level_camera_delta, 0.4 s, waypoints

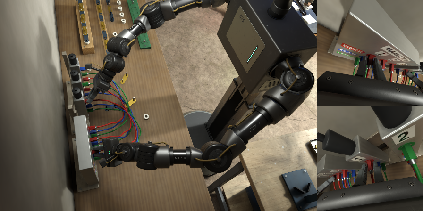R -211 1066 613, -53 66 -53, -22 50 84, 19. L -148 1068 362, -72 66 21, -21 -50 84, 19. Base. Camera 2125, 9 87 49, 99 -10 0

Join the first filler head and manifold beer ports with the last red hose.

R508496504500500500512 L509496500500500500512 B499500500
